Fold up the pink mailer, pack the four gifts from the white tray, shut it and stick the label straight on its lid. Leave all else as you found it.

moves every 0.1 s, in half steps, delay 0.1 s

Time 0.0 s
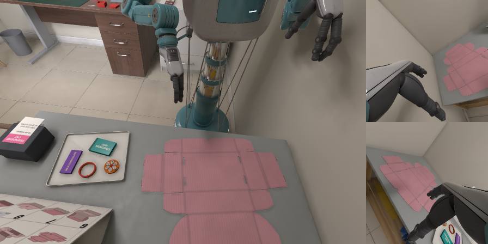C550 R497598371500600500523500403096t515488623i521606624m504606625e452562455 L582549363500600500477500597096t515512623i521394624m504394625e607552427

hold
B500496499
B500487495
B501474491
B501461487
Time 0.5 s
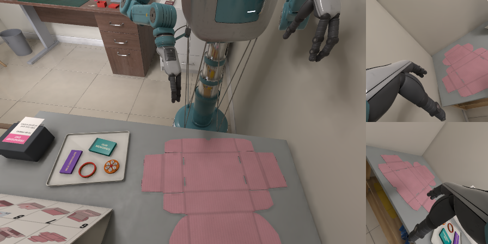C550 R494597371499600500522500403096t515488623i521606624m504606625e450562455 L578549362500600500478500597096t515512623i521394624m504394625e604552427

B501451483
B500444480
B500439479
B500437479
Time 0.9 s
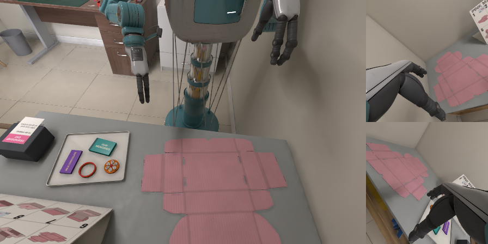C550 R466598369500600500517500401096t515488623i521606624m504606625e429562455 L550549355500600500483500599096t515512623i521394624m504394625e582552419

B501438479
B501443480
B500450482
B500459486
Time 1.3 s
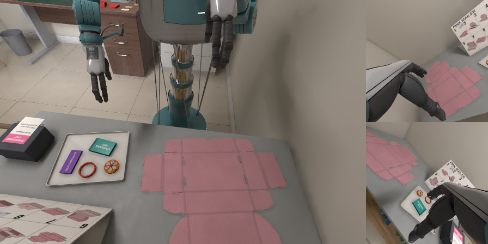C550 R433598369500600500511500401096t515488623i521606624m504606625e402562457 L516549350500600500489500599096t515512623i521394624m504394625e552552411

B500470490
B500483494
hold
hold
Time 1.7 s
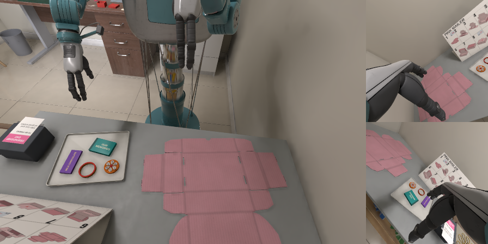C550 R419598369500600500508500400096t515488623i521606624m504606625e388562459 L501549348500600500492500600096t515512623i521394624m504394625e537552408

hold
hold
hold
hold
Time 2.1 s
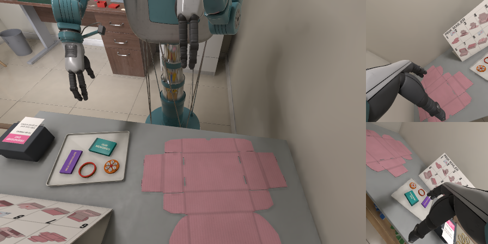C550 R420598369500600500508500400096t515488623i521606624m504606625e388562459 L502549348500600500492500600096t515512623i521394624m504394625e537552408

hold
hold
hold
R535494473501500501500t500504501i500496501m500496500 L539518488501502499500t500496501i500504501m500504500e551506494
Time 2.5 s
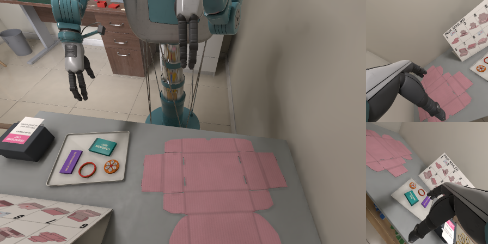C550 R420598369500600500508500400096t515488623i521606624m504606625e388562459 L502549348500600500492500600096t515512623i521394624m504394625e537552408

R570488446501498504500i500497501m500499500 L582538477503502497500i500503501m500501500e603508489
R590486428503498506500t500513503i500492502m500495500 L607548468503502497500t500487503i500508502m500505500e629502492
R588486430503498506500t500502501i500498501m500499500 L606546469503504497500t500498501i500502501m500501500e627494499
R583486433503498506500t500499500m500497500 L600542472504504496500t500501500m500503500e620486506
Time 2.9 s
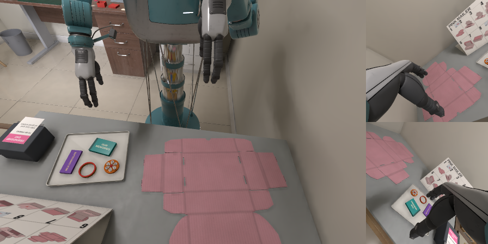C550 R434596358497600502509502400090t515496625i521600626m504603625e396567445 L519557344502600502493498600090t515504625i521400626m504397625e554553407

R583486433503498506500i500502499m500499500 L599544474504504496500i500498499m500501500e599490516
R587486431 L600546472503504497500e577498525
R587486431501498504500 L602546471503504497500
R586486433501498504500 L600544472501504496500
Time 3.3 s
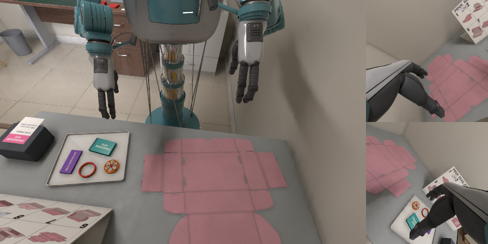C550 R452593344493600504510504401093t515493625i521601625m504601625e412569425 L540566338505600504496496600093t515507625i521399625m504399625e575551410

R584484434503498506500e557464413 L600546472501504496500
R586486433501498504500e539446406 L600546472501502496500
R584486431501498504500e537436408 L600544469503502497500
R583486433503498503500e559438423 L599546471504504496500
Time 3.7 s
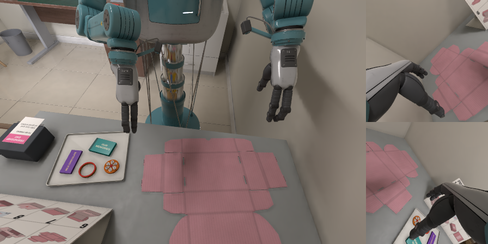C550 R470590330489599506511507401094t515493624i521601625m504601625e425561407 L561576333508599506499494600094t515507624i521399625m504399625e585551415

R579486437503498503500e574442441 L600544472503504494500
R552492461 L600544472501504496500
L593542474501502496500
R500502500 L558526484
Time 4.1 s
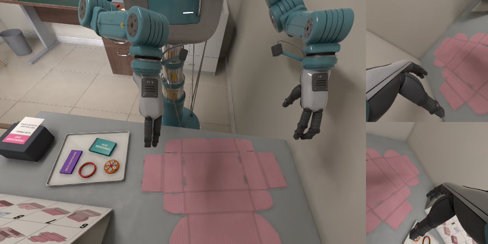C550 R483587320486599508512509401094t515493624i521601625m504601625e438549394 L583585327511599509501491600094t515508624i521399625m504399625e591548417

L520508494
hold
hold
L499502501
R500508500e503510503 L497508500e500508500
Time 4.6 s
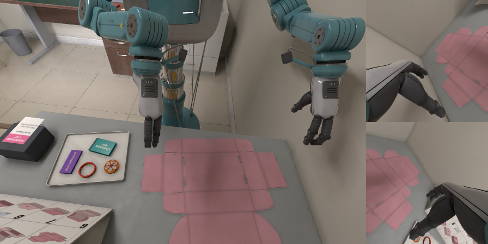C550 R483588320487599507512509401094t515493624i521601625m504601625e438550394 L588587326512599509501491600094t515508624i521399625m504399625e592546416

R500520500e509526506 L497520500e499522499
R500534500e510544504 L500534500e499540499
R501544499e509554503 L500546500e499550499
R501556499e510558504 L500554500e497554500
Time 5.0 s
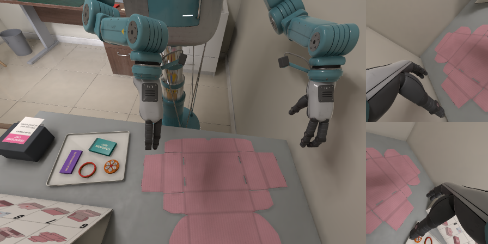C550 R483592320487599507512509401094t515493624i521601625m504601625e439555395 L587592326512599508501491600094t515508624i521399625m504399625e592551416

R500554500e509556506 L500552500500502500500e499552499
R500546500e504552501 L500546500e500548497
R500542500e504550499 L500542500500500500500e500548497
R500542500e504550499 L501542499e501548499
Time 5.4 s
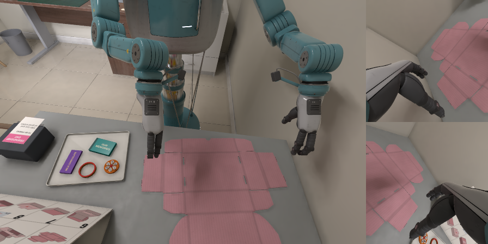C550 R483603320487599507512509401094t515493624i521601625m504601625e440566396 L587603326512599509502491600094t515508624i521399625m504399625e592562416

R500544500e506552500 L500544500e503548497
R500542500e504552499 L500544500e503548497
R500542500e504552499 L500542500e503548497
R500540500e504550499 L500540500e503548497
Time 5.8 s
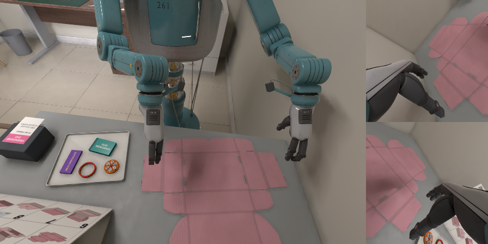C550 R483612320487599507512509401094t515493624i521601625m504601625e441577396 L587612326512599509502491600094t515508624i521399625m504399625e592572416

R500540500e504550499 L500540500e504548499
R500540500e506552500 L500542500e504548499
R500542500e507552501 L500542500e504548499
R500538500e508552500 L500536500e503548497
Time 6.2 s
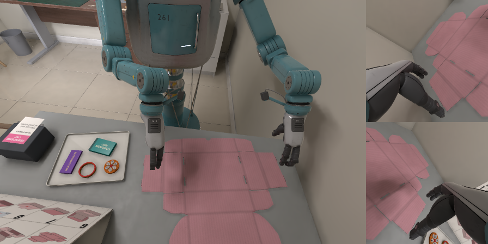C550 R483620320487599507512509401094t515493624i521601625m504601625e442588396 L587620326512599509502491600094t515508624i521399625m504399625e593582416

R499528501e508550497 L500526500e506546497
R500514500e510538498 L500514500e506532497
Le503514497
hold
